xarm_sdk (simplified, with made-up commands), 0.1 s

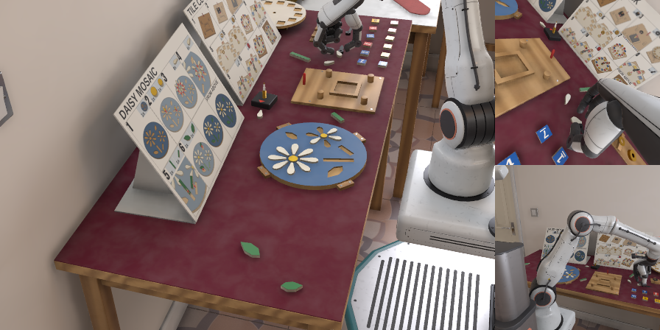R 452 -423 13, -12 -5 -99, 92 37 -13, 13, tips 25 42 155, 25 92 157, 9 62 105, -14 57 94, -30 55 84. Base. Camera 140 1365 969, 26 -75 -61, -95 -31 -3
arm.set_servo_cartesian([451.7, -423.0, 13.2, -172.3, 0.1, 112.2])
arm.set_gripper_position(83)
arm.move_thumb(24.6, 42.1, 155.1)
arm.move_index(24.7, 91.9, 157.0)
arm.move_middle(9.1, 61.6, 105.0)
arm.move_ring(-14.3, 57.1, 93.6)
arm.move_little(-30.4, 55.5, 84.1)
base.move(0.0, 0.0, 0.0)

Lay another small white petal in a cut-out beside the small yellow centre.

arm.set_servo_cartesian([452.1, -423.7, 5.7, -172.3, 0.0, 112.6])
arm.set_gripper_position(35)
arm.move_thumb(24.6, 47.0, 155.1)
arm.move_index(25.7, 86.0, 157.0)
arm.move_middle(9.1, 61.3, 105.4)
arm.move_ring(-14.5, 56.5, 93.6)
arm.move_little(-30.8, 56.1, 83.3)
